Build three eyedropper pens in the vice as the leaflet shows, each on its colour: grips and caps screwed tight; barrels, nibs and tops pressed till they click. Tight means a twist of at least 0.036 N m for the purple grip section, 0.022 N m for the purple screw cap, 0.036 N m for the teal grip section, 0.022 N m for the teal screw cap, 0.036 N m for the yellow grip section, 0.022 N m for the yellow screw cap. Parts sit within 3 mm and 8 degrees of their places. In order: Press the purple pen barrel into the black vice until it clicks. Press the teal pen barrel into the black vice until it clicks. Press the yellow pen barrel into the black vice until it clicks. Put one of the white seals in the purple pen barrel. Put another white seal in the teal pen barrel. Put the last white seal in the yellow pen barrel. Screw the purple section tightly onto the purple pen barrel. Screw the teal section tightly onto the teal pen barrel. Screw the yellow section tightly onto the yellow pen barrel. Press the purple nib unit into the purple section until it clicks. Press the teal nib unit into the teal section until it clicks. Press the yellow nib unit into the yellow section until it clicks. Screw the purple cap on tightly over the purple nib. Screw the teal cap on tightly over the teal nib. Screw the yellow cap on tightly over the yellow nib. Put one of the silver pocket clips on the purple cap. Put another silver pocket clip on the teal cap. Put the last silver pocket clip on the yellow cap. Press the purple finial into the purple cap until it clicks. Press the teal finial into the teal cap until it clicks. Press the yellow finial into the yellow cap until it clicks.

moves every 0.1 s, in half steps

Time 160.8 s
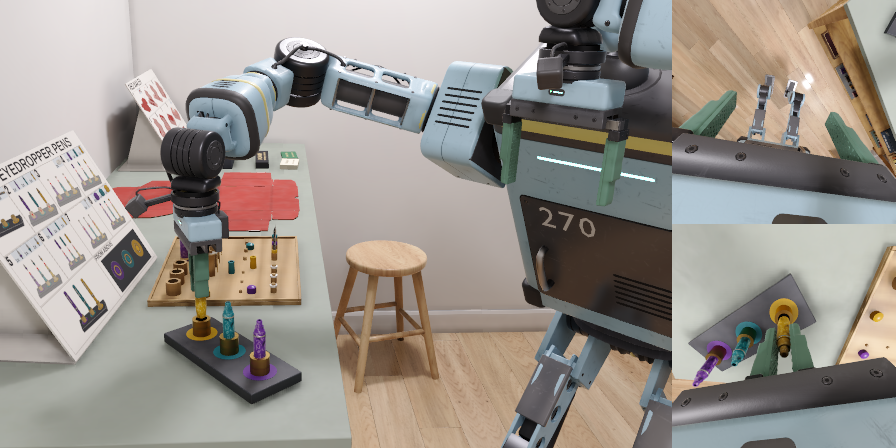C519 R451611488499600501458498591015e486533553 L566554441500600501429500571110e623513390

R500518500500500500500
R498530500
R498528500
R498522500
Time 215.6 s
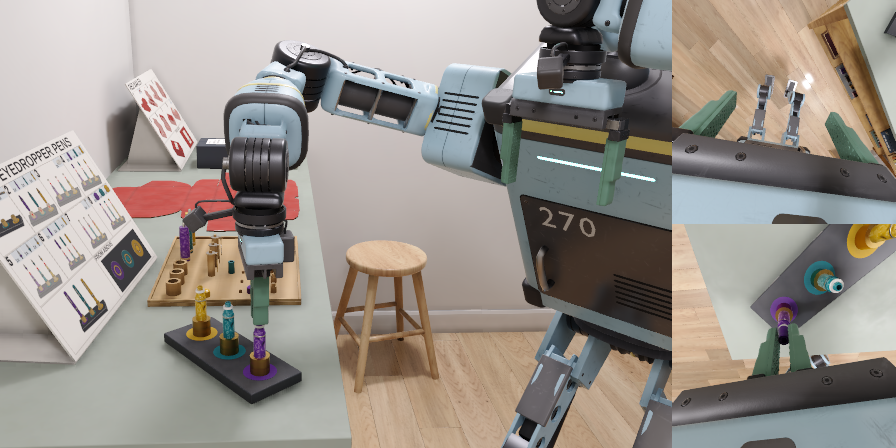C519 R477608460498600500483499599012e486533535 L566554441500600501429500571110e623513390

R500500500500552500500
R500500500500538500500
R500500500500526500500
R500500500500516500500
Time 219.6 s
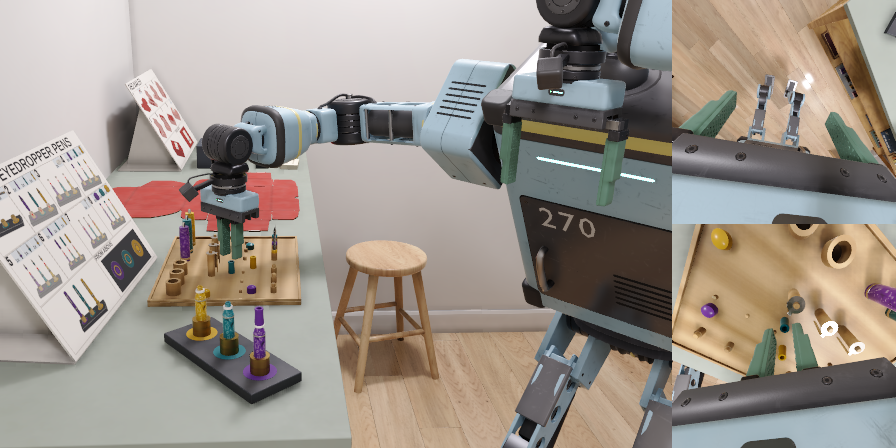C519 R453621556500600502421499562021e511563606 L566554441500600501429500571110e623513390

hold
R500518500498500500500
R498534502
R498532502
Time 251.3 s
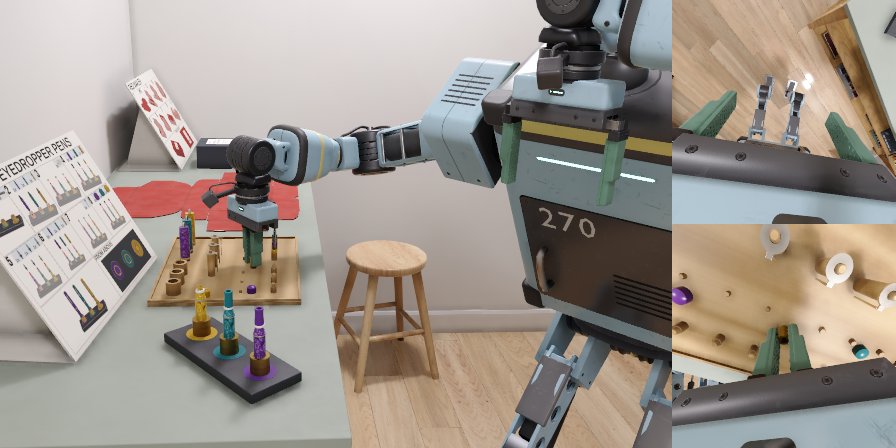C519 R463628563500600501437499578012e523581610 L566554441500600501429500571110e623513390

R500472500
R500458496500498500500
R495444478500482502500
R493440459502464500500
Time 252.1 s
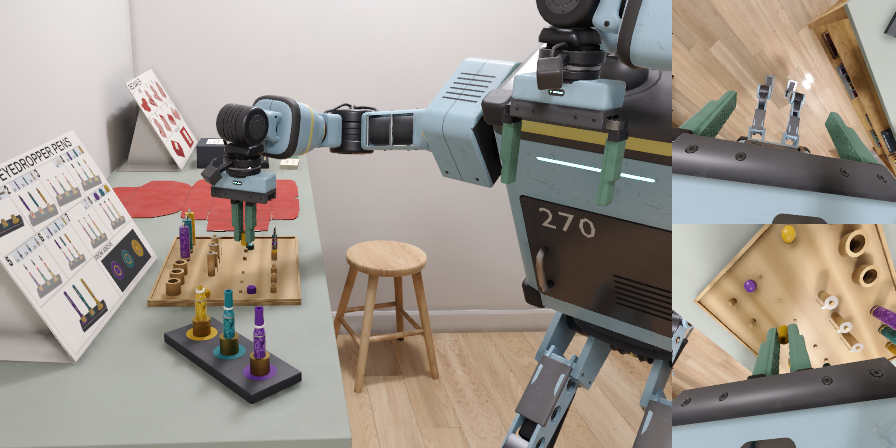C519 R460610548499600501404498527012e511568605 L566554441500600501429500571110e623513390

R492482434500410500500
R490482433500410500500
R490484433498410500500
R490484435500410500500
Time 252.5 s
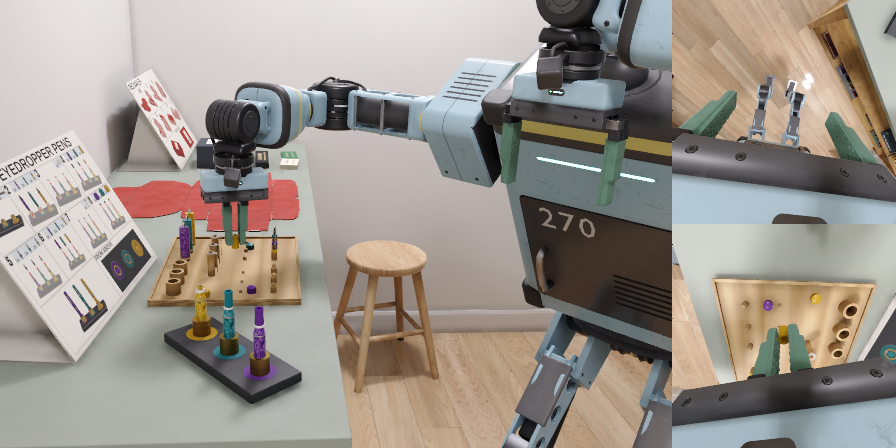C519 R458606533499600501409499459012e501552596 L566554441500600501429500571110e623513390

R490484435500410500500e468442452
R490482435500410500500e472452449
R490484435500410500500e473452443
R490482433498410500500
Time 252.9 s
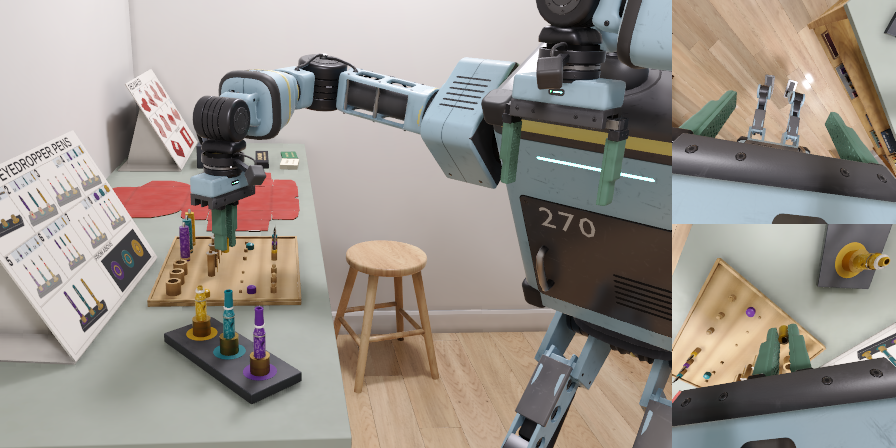C519 R456603518499600501456501410012e494540584 L566554441500600501429500571110e623513390

R490484433500410500500
R488484435500410500500
R488486433500408500500
R490490433500410500500
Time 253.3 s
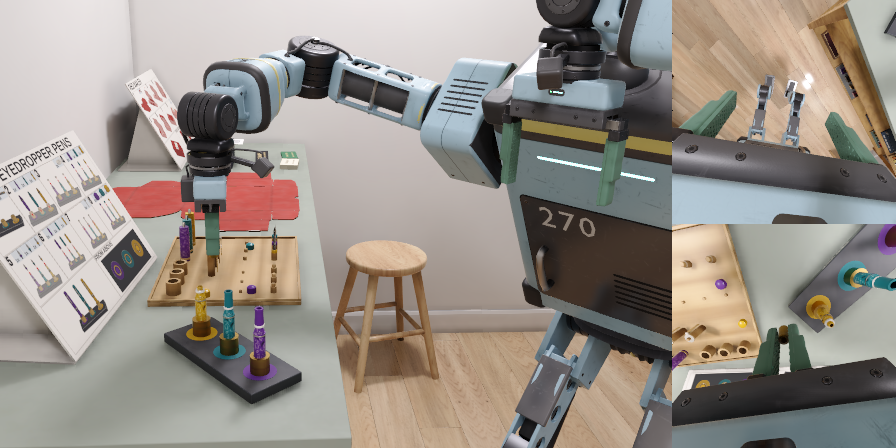C519 R453600503499600501523501403012e490532570 L566554441500600501429500571110e623513390

R489498427500420500500
R489508427500432500500
R492522449500458500500
R495528476500484500500
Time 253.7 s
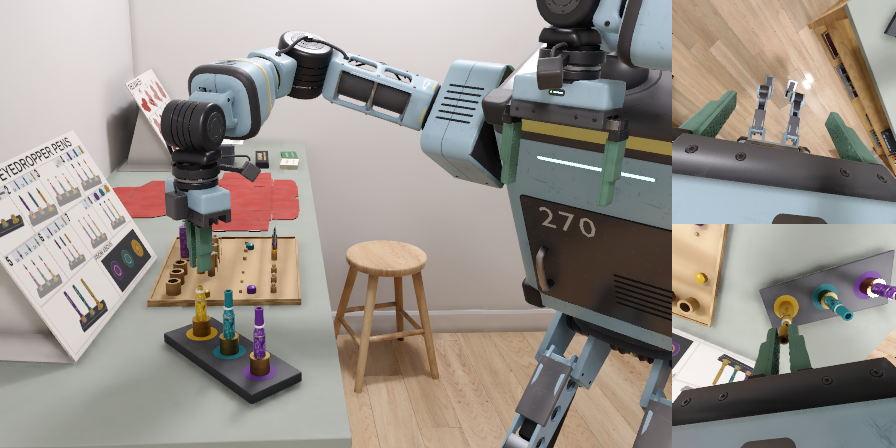C519 R451602488499600502567502425012e487530555 L566554440500600501429500571110e623513390

R497520494
hold
hold
hold
hold
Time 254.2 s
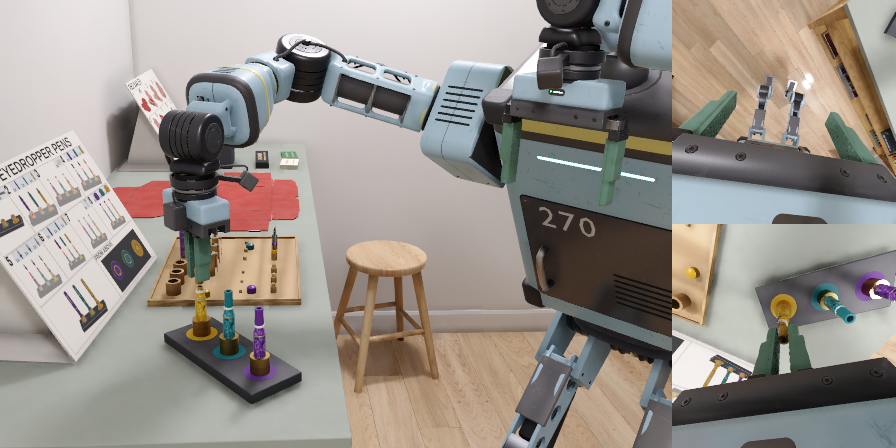C519 R451604487499600502567502426012e486531553 L566554441500600501429500571110e623513390

hold
R500500502
hold
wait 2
R500504500
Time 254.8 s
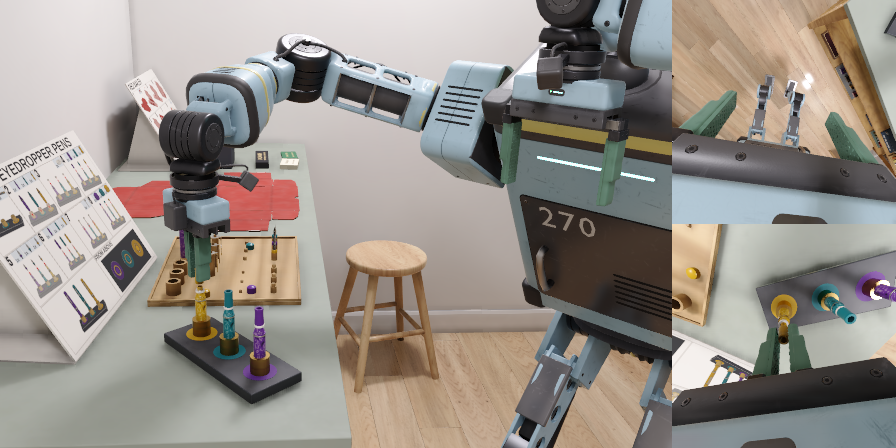C519 R451604488499600502567502426012e487531554 L566554441500600501429500571110e623513390

R498508502500500498500
R498512502
R500510500500502500500
R500506500500522500500
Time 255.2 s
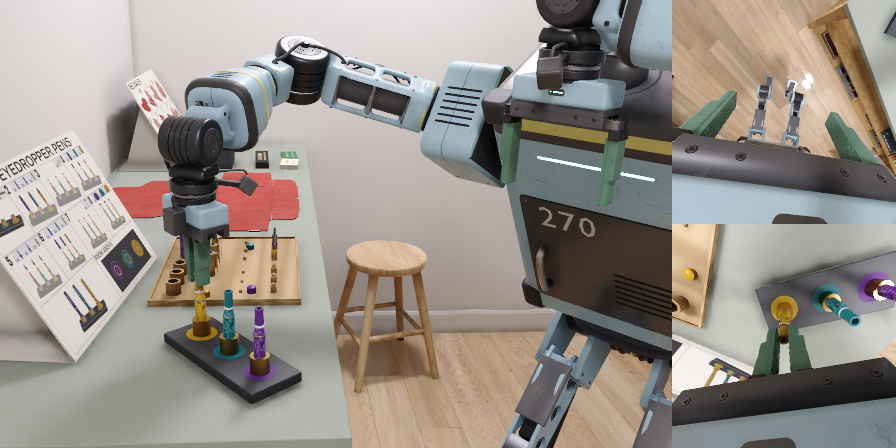C519 R451606488500600502565501424012e486532553 L566554441500600501429500571110e623513390

R500502500502546500500
R500504500502572502500
R500504500502594502500
R500504500500604502500e500498498
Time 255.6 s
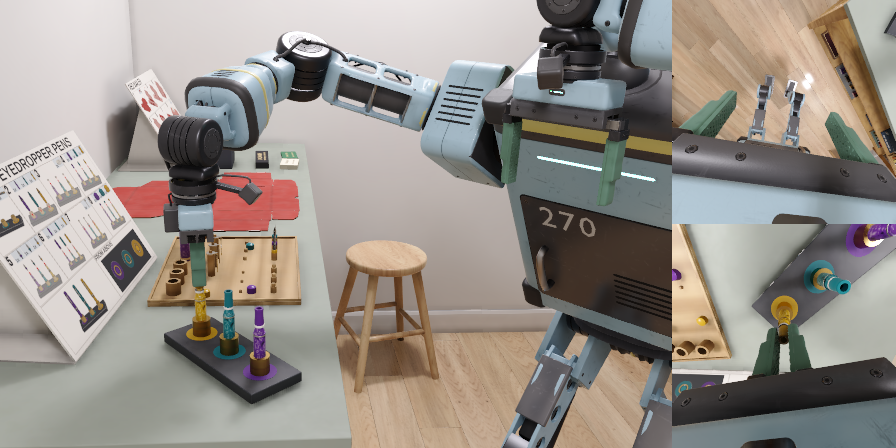C519 R451606488500600502512502401012e487531552 L566554441500600501429500571110e623513390

R500504500500606502500
R500504500500604500500
R500504500502604500500
R500504500502606500500
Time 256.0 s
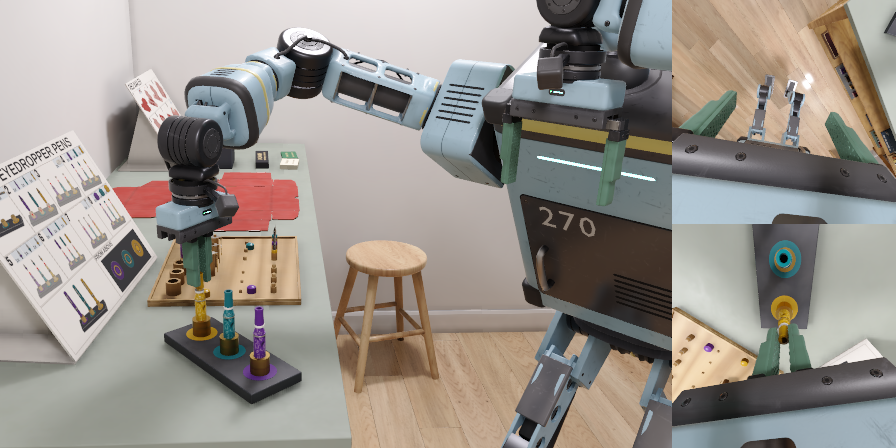C519 R451606488500600502438502422012e487529552 L566554441500600501429500571110e623513390

R500504500502606502500
R500504502502604502500
R500504502500604502500
R500504500500606500500
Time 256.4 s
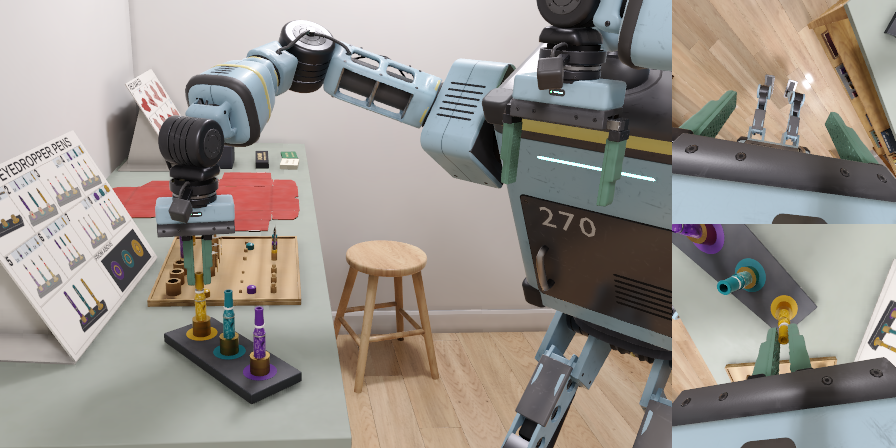C519 R451606488500600501401500489012e488526551 L566554441500600501429500571110e623513390

R500504500502606500500
R498504500502606500500
R498504500502604502500
R500504502502604502500
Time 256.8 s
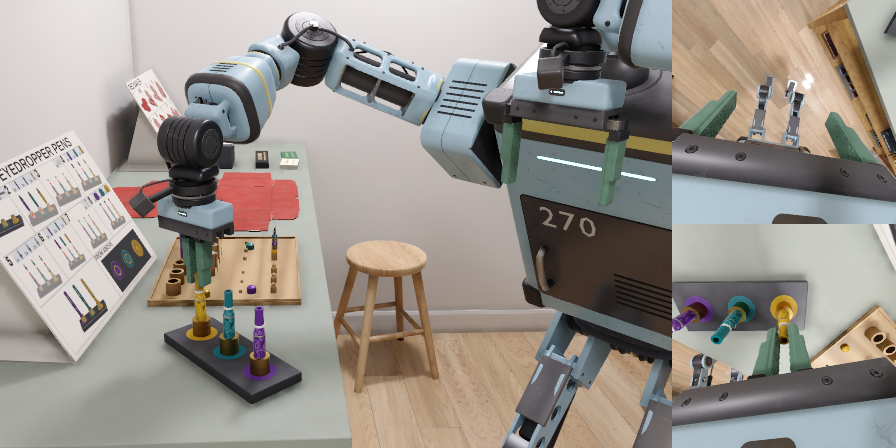C519 R451606488500600502423499564012e489523548 L566554441500600501429500571110e623513390

R500504502500606502500
R500504502500606502500
R498504500502604500500
R498504500502604500500
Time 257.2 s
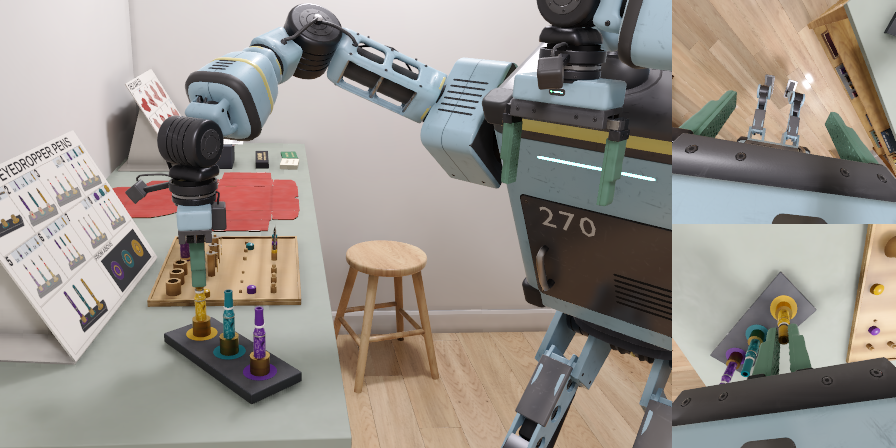C519 R451606488501600502492498600012e490520546 L566554441500600501429500571110e623513390

R498504502502604502500
R498504502502604502500e505490491
R500504502502602502500e502498498
R500504502502600502500e500500498
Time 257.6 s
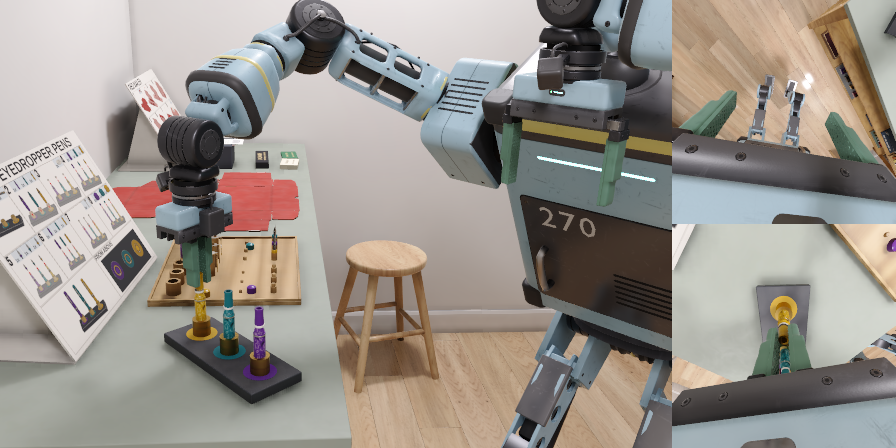C519 R451606488500600502564499577012e491517544 L566554441500600501429500571110e623513390

R500504502502600502500e502498498
R498504502500600502500e500500498
R498504502500598502500
R498504502502586500500e501498494
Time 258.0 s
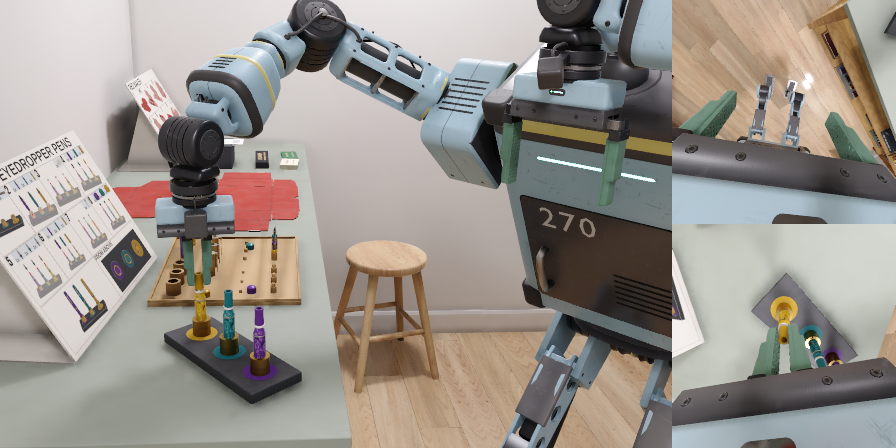C519 R451606488500600502599500514012e492516543 L566554441500600501429500571110e623513390

R500504500502566500500e497508504
R500504500500540502500
hold
R500504500500502500500
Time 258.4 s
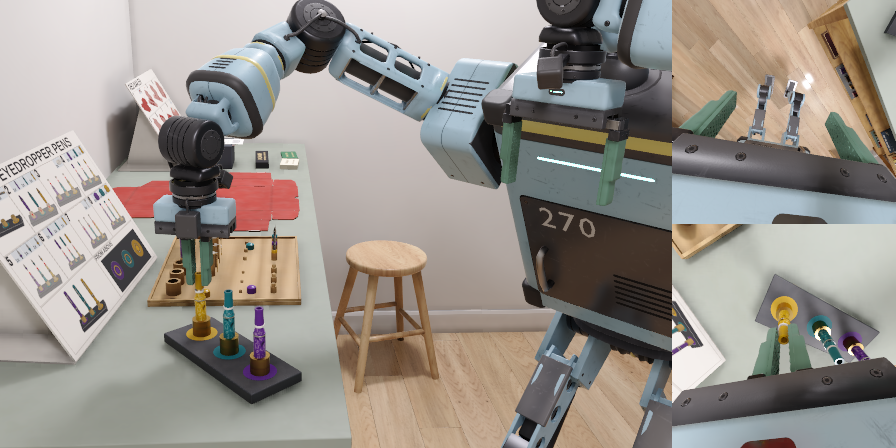C519 R451606488500600502599500489012e491517544 L566554441500600501429500571110e623513390

hold
hold
R500500500500500500500
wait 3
R500502500500476500510
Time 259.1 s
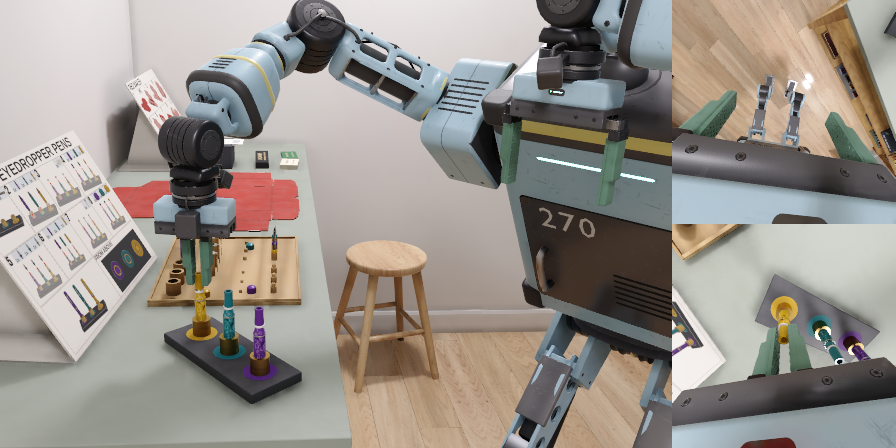C519 R451606488500600502600500491012e492517543 L566554441500600501429500571110e623513390

R500502500500450500507
R500504500498426500500
R502502500498406500500
R502500500498398498500
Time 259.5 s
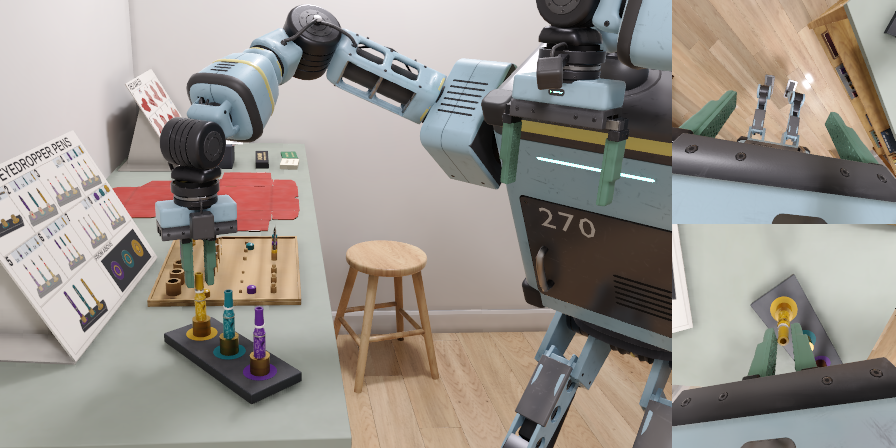C519 R451607488499600501587500549019e490520547 L566554441500600501429500571110e623513390

R502500498498396498500
R500500498498396498500
R500500500498396498500
R500500500498396500500
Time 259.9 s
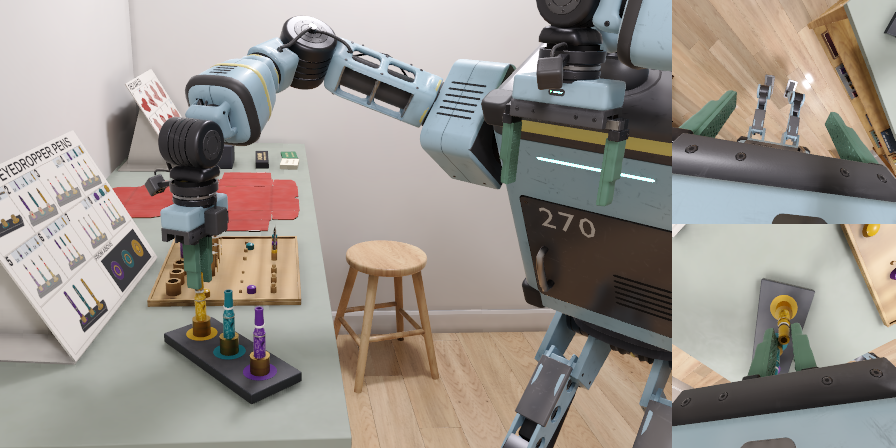C519 R451607488501600500526500596019e488524550 L566554441500600501429500571110e623513390

R502500500498396500500
R500500500500396498500
R500500500500396498500
R500500500500396498500
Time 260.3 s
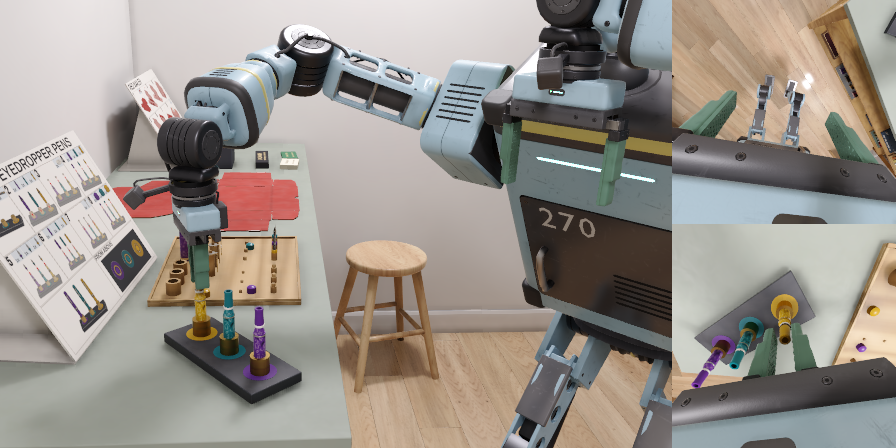C519 R451607488502600501450500587019e487528551 L566554441500600501429500571110e623513390

R500500500498396498500
R500500502498396500500
R500500502500396500500
R500500500500396498500
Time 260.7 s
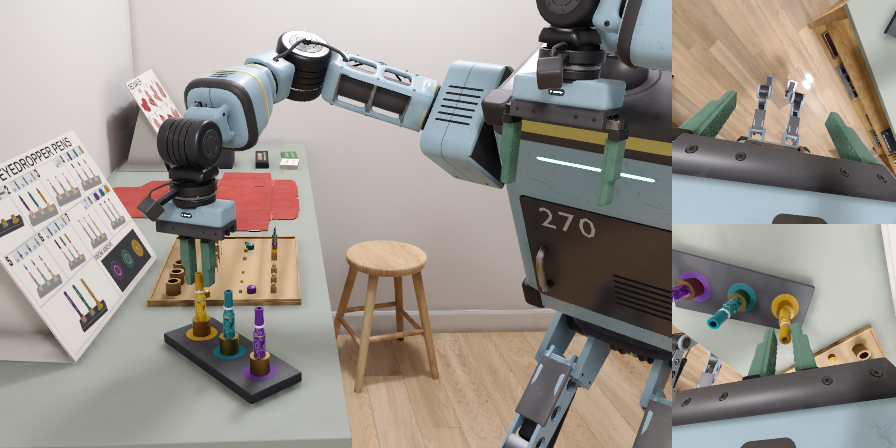C519 R452607488502600502403501525019e487530552 L566554441500600501429500571110e623513390

R500500500500396498500
R500500500498396498500
R500500500498396498500
R500502500500396500500
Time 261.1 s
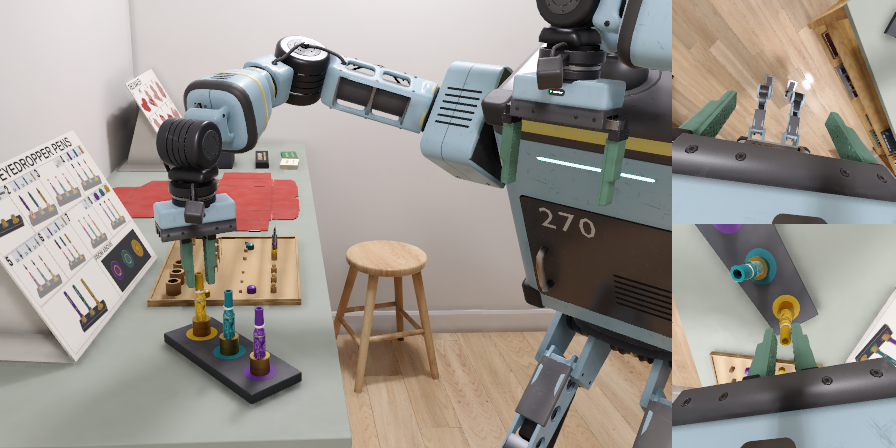C519 R451607488501600503414503449019e486532553 L566554441500600501429500571110e623513390

R500500500498396500500
R500500500498396498500
R498500500500396498500
R500500500500396500500
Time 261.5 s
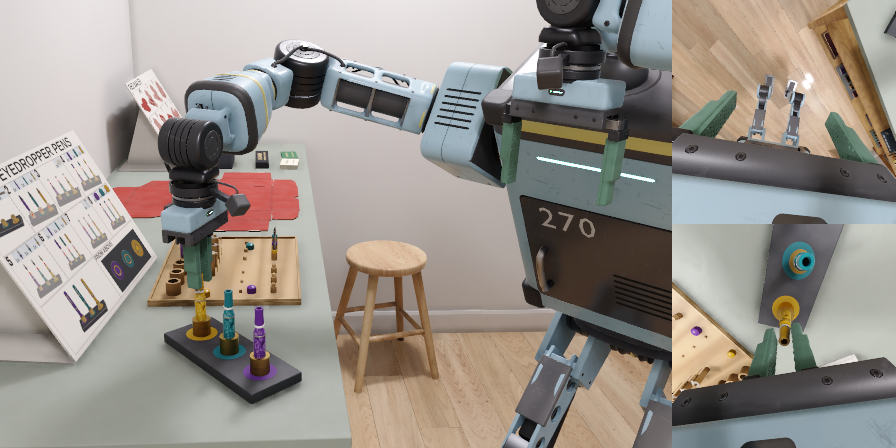C519 R451607488500600504476504403019e486534553 L566554441500600501429500571110e623513390

R500500500498396500500
R500500500498396498500
R500500500500400498500
R500500500500418498500
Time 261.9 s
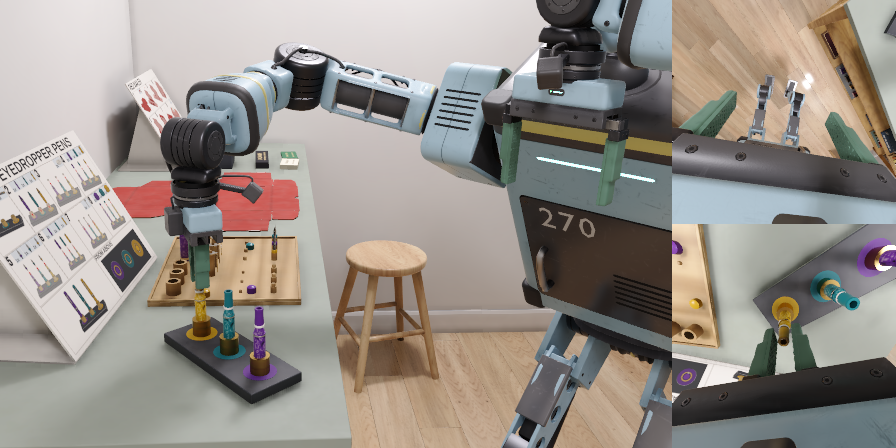C519 R451607488499600503549503413019e486535554 L566554441500600501429500571110e623513390

R500500498500444500490
R498500500500492500500
R500500500500536500500
R500500500500572502500e500502502
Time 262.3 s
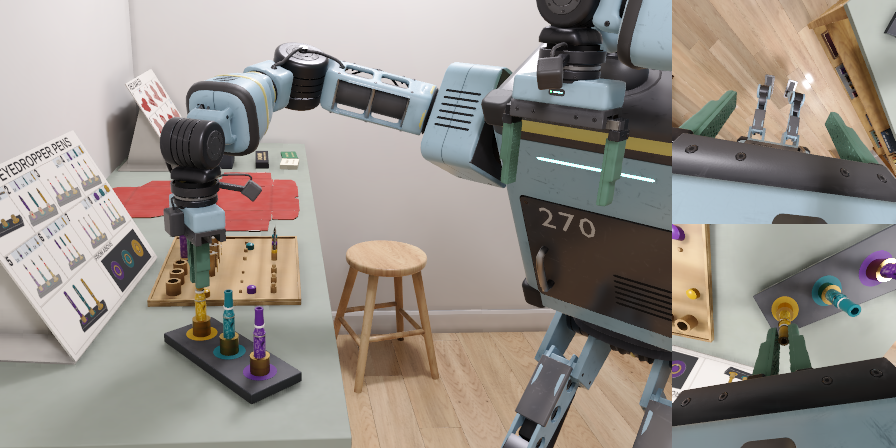C519 R451607488499600503545503411012e486535554 L566554441500600501429500571110e623513390

R500500500500596502500
R500500500500606502497
R500500500502608502497
R500500500502608500505
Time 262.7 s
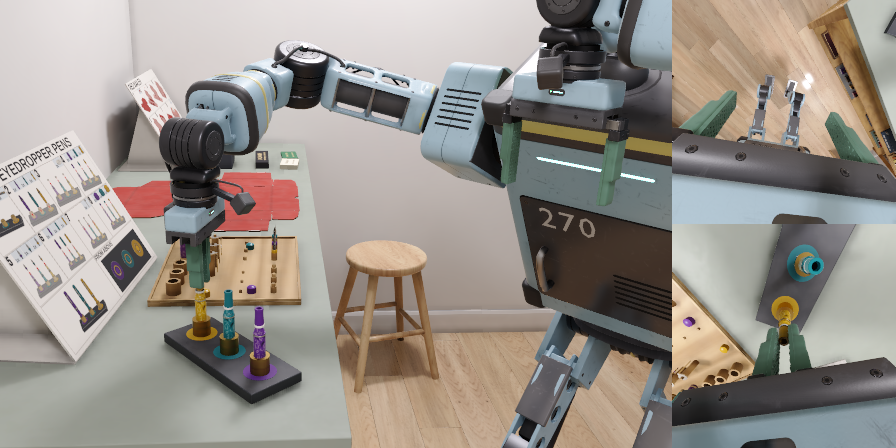C519 R451607488500600503468503405012e486534553 L566554441500600501429500571110e623513390

R500500502502606500500
R500500502502606502500
R502500502502608502500
R502500502502608500500
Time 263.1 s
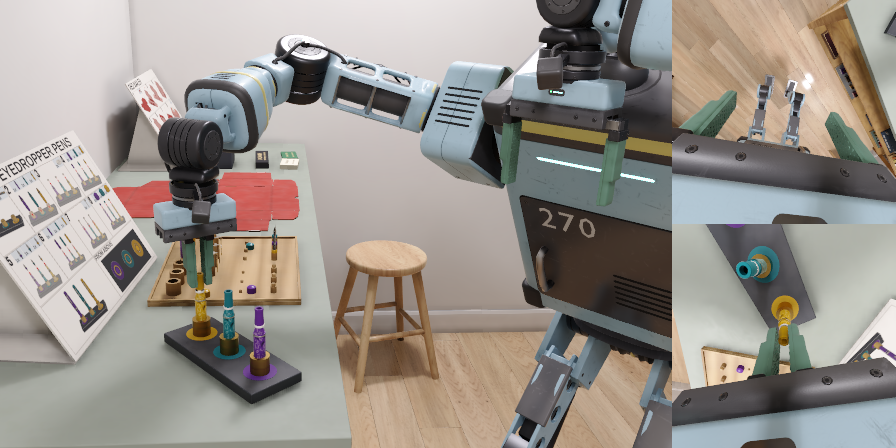C519 R451607488501600503409502458012e486532553 L566554441500600501429500571110e623513390

R502500500502608500500e500498496
R502500500502606500500
R502500500502606500500
R502502500502606500500
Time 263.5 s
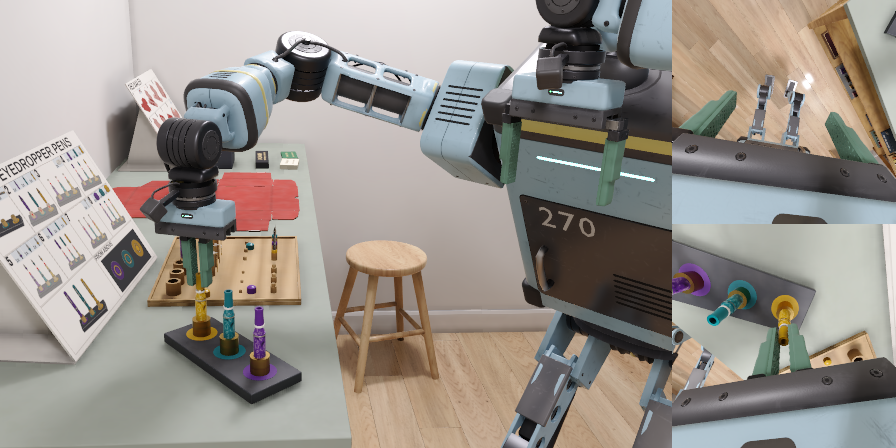C519 R451607488501600502407501537012e487530552 L566554441500600501429500571110e623513390

R500502500500608500500
R500502500500608500500
R500502500502608500500
R502502500502606502500
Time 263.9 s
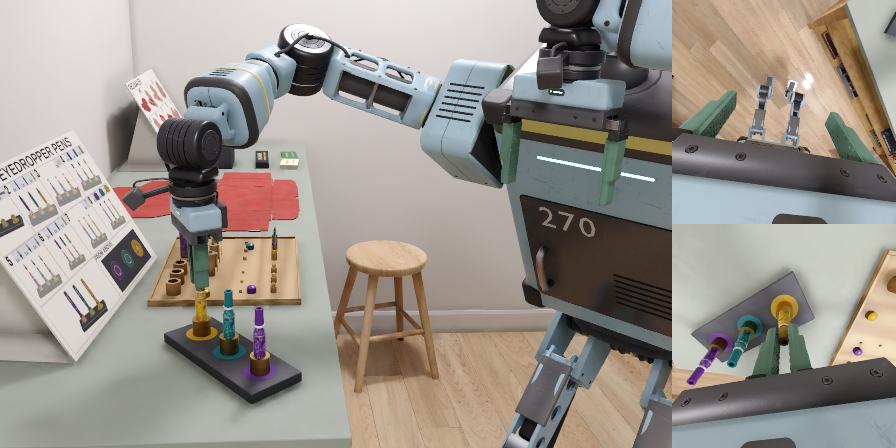C519 R451607488501600501463500593012e487528551 L566554441500600501429500571110e623513390

R500502500502606502500
R500502500500606500500
R500502500500608500500
R500502500502606502500
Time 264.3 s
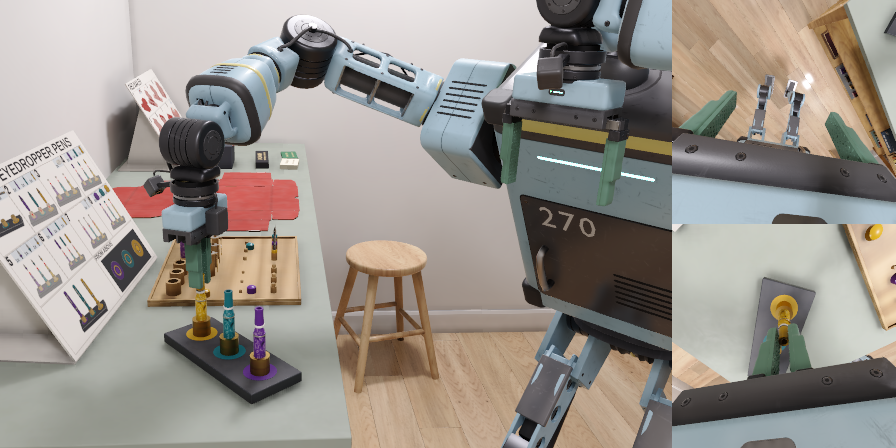C519 R451607488500600500542500591012e489524550 L566554441500600501429500571110e623513390

R500502500502608502500
R500502500502608502500
R498502502502606500500
R498502502502606500500
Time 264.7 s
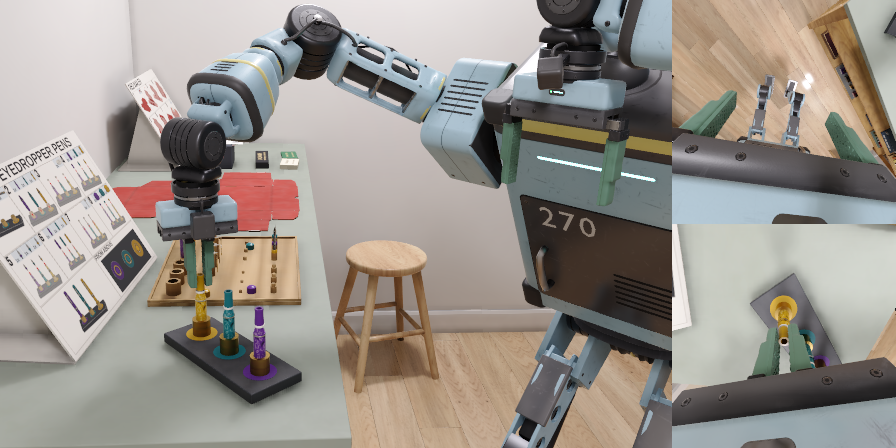C519 R451607488499600501595500532012e490520547 L566554441500600501429500571110e623513390

R498502502502604502500
R500502500502586502500
R500502500502560502500
R498502500500532502500
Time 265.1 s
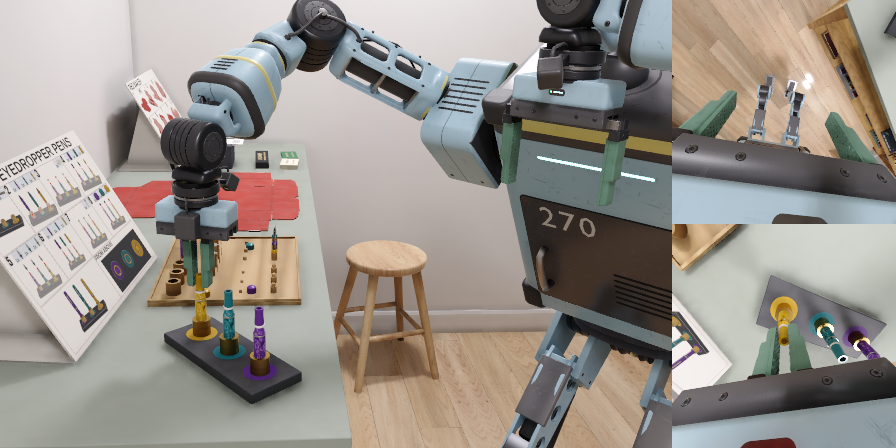C519 R451607488499600502597502476012e492516543 L566554441500600501429500571110e623513390

R498502500500510500500
hold
hold
R500502500500476500510
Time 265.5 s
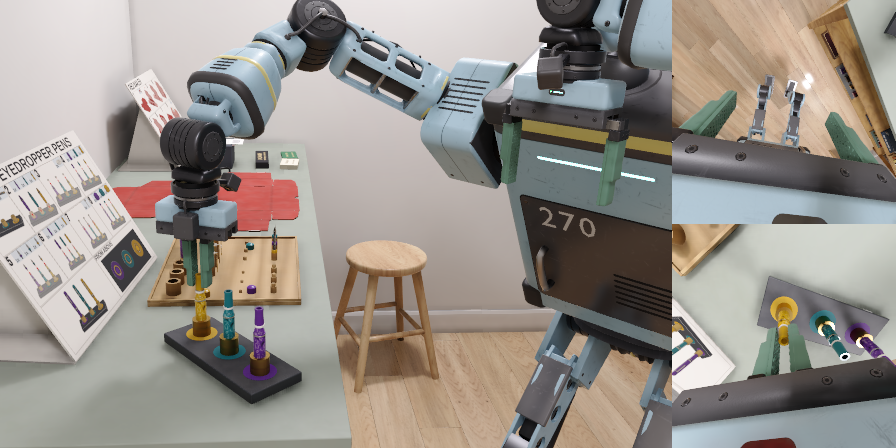C519 R451607488499600502597501476013e492516543 L566554441500600501429500571110e623513390

R500502500500450500507
R500500500500424500500
R500498500500404500500
R500498500500394500500
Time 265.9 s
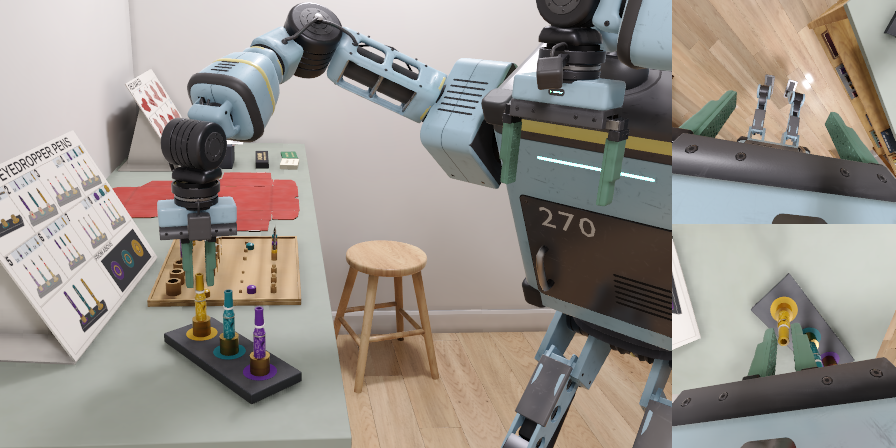C519 R451607488499600502593501537019e490519546 L566554441500600501429500571110e623513390

R500500500500392500500
R500500500500392498500
R500500500502394498500
R500500500502394500500
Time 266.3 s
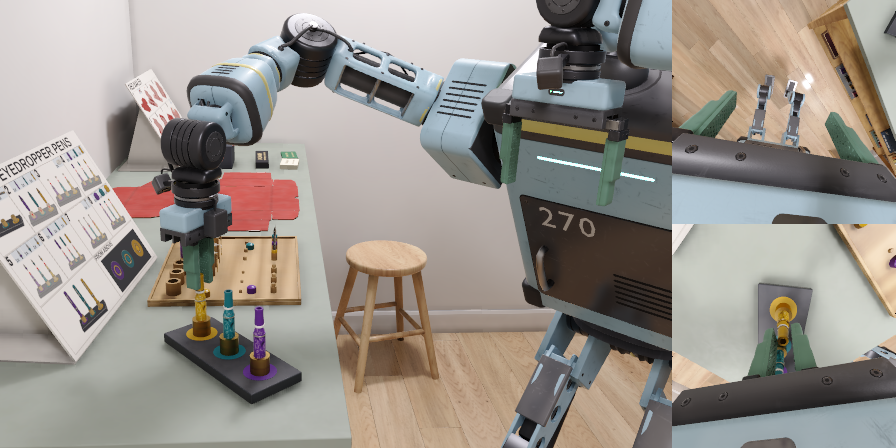C519 R451607488499600502537499593019e489523549 L566554441500600501429500571110e623513390

R500500498500392500500
R500502498500392498500
R500500500500392498500
R500500500500394498500
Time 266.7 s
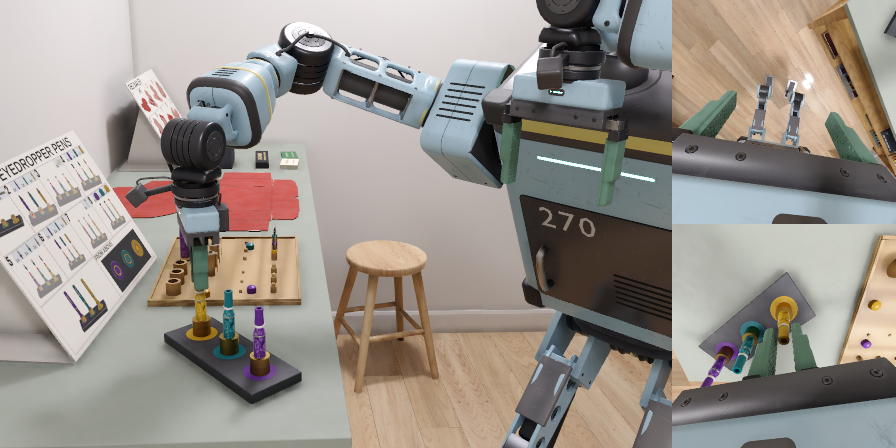C519 R451607488499600501458498591019e488527551 L566554441500600501429500571110e623513390

R500500500500394500500
R500500500500394500500
R500500500502392500500
R500500500502392500500
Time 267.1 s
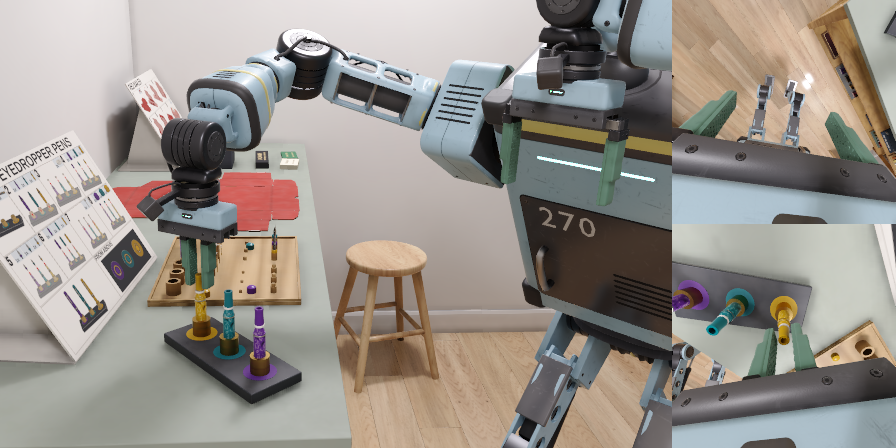C519 R451607488499600502405498531019e487530553 L566554441500600501429500571110e623513390

R500500500500394498500
R500500500500394498500
R500500500500392500500
R500500500500392500500
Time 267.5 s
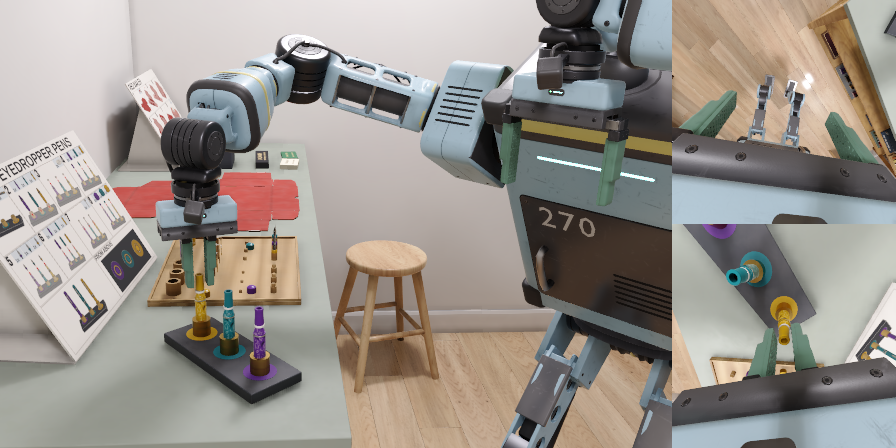C519 R451607488499600501412500452019e486532554 L566554441500600501429500571110e623513390

R500500500502394500500
R500500500502394500500
R500500500500392498500
R500500500500394498500
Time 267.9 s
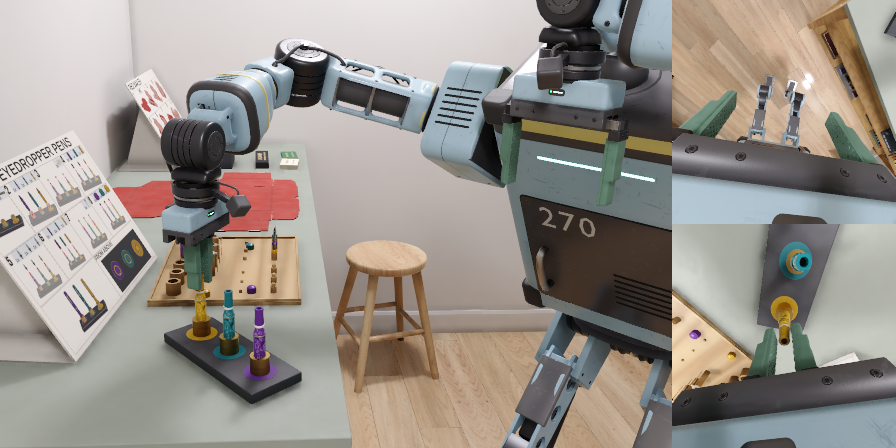C519 R451607488499600502474501404019e486533554 L566554441500600501429500571110e623513390

R500500500500394500500
R500502500500392500500
R500500500500396498500
R500500500500416500500
